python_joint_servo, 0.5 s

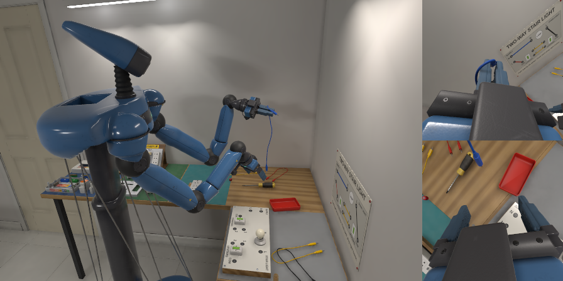R joints -39 34 93 -2 -92 2, 580 179 213, 46 34 -82, 59 -81 0, 93. L joints 14 43 121 44 -89 -54, 656 200 536, 85 -50 -18, -48 -57 -67, 10. Torso joints 675. Base. Camera 332 -1032 888, 2 93 -36, 100 -4 -6
right.servo_j([-0.677, 0.589, 1.615, -0.026, -1.599, 0.037])
right.gripper.move(0.093)
left.servo_j([0.244, 0.754, 2.107, 0.765, -1.547, -0.949])
left.gripper.move(0.010)
torso.move(0.675)
base.move(0.000, 0.000, 0.000)

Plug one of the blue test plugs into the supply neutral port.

right.servo_j([-0.702, 0.797, 1.228, -0.041, -1.422, 0.064])
right.gripper.move(0.043)
left.servo_j([0.245, 0.754, 2.107, 0.766, -1.547, -0.949])
left.gripper.move(0.000)
